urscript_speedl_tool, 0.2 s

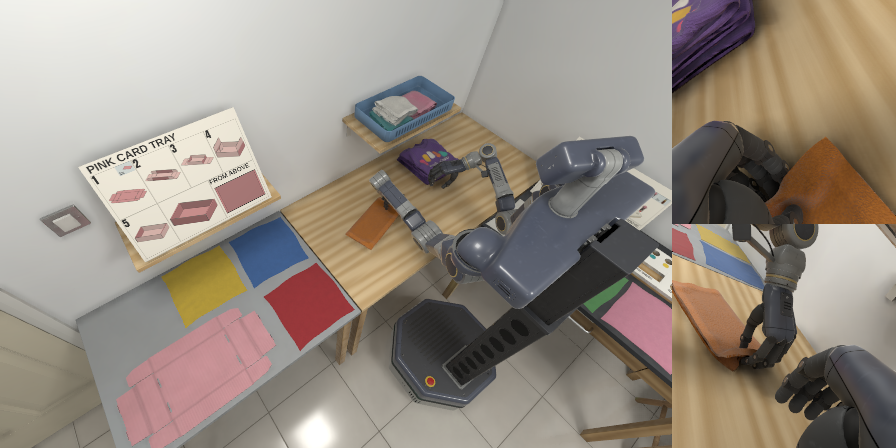R 479 1115 1020, -34 93 -11, -94 -34 -1, 46, tips 15 16 124, 21 77 125, 4 77 125, -13 78 122, -28 80 109. L 264 1209 964, -10 99 -12, -67 -16 -73, 11, tips 16 -38 122, 21 -63 124, 4 -65 124, -13 -64 122, -27 -66 110. Base. Camera 1225, 2 81 58, 100 -2 0

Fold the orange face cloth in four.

speedl(in_tool([0.000, 0.000, 0.000, 0.00, 0.00, 0.00]), a=5) # right
rq_move(132) # right
set_thumb([0.000, 0.000, 0.000]) # right
set_index([0.000, 0.000, 0.000]) # right
set_middle([0.000, 0.000, 0.000]) # right
set_ring([0.000, 0.000, 0.000]) # right
set_little([0.000, 0.000, 0.000]) # right
speedl(in_tool([0.000, 0.000, 0.000, 0.00, 0.00, 0.00]), a=5) # left
rq_move(220) # left
set_thumb([-0.003, 0.014, 0.006]) # left
set_index([0.000, -0.005, 0.004]) # left
set_middle([0.000, 0.000, 0.000]) # left
set_ring([0.000, 0.005, 0.000]) # left
set_little([0.000, 0.007, 0.000]) # left
set_base([0.000, 0.000, 0.00])
